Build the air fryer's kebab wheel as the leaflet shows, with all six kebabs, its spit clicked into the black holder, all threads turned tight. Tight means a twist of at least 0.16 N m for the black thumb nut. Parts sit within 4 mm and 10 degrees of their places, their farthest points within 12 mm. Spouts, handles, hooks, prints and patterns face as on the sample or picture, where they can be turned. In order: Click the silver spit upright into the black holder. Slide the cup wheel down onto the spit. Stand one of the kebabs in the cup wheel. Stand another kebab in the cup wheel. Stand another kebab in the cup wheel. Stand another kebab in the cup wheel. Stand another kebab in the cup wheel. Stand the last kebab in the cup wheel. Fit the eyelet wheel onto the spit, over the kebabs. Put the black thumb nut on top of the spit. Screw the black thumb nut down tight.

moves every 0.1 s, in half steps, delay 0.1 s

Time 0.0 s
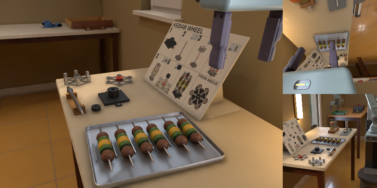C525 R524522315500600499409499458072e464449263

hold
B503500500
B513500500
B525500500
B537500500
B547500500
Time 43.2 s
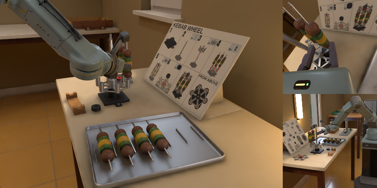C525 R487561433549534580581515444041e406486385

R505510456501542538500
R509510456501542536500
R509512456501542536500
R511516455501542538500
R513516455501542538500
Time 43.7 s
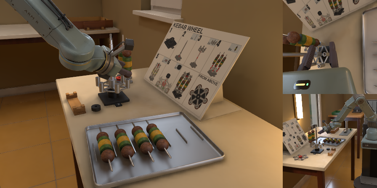C525 R490564421562553557543538418041e404476378

R516518456501540536500
R515520454500542534500
R517520453500542534500
R517520453501542536500
R520522452501542536500
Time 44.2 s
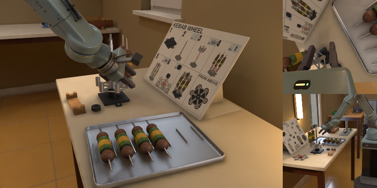C525 R494569408559574533494545411041e414469370

R520522452501542536500
R517522455500542534500
R520524452500544534500
R520524452500544534500
R520522450501542536500
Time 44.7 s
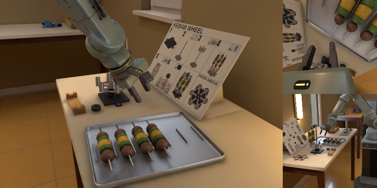C525 R499575395541590512445535424041e432465362

R520522450501542536500e564508476
R520522452498542535500e556514484
R516524451498542535500
R518520451499540532500
R513514461499532526500
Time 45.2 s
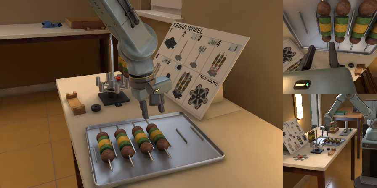C525 R505581381512599500412510454041e449468356

R510510475499522520500
R504506488
hold
R498500501500500500500
hold
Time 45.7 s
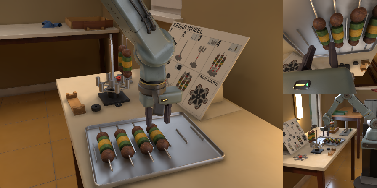C525 R506583376500600499406499467041e457470353

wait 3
R502516499
R501532497
R501542497500502500500
R502544499
R504536499
